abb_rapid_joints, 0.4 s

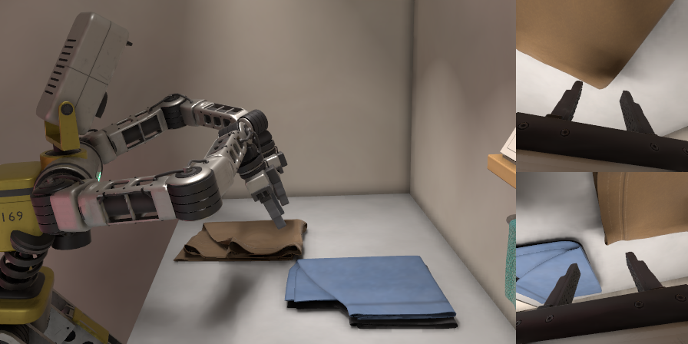R joints 99 33 -85 103 75 -91 79, 510 -113 896, 44 -4 -90, 17 99 4, 68. L joints 110 26 -105 83 -85 73 -123, 560 99 876, 32 -5 -95, 1 100 -5, 56. Torso joints 242. Base. Camera 237 -1463 1350, 16 96 -24, 98 -18 -4
T_ROB_R: MoveAbsJ [99.4,33.0,-85.0,102.8,74.8,-91.0,78.9], vmax, fine, tool0;
T_ROB_R: g_MoveTo 68.4;
T_ROB_L: MoveAbsJ [110.0,25.6,-104.9,83.0,-85.1,73.5,-123.1], vmax, fine, tool0;
T_ROB_L: g_MoveTo 56.4;
Set_torso [241.9];
Set_base [0.0,0.0,0.0];

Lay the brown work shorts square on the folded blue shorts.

T_ROB_R: MoveAbsJ [96.6,27.5,-86.7,99.3,71.7,-89.9,83.2], vmax, fine, tool0;
T_ROB_L: MoveAbsJ [108.1,29.1,-104.5,87.0,-87.9,68.8,-132.0], vmax, fine, tool0;
Set_base [0.2,0.0,0.0];
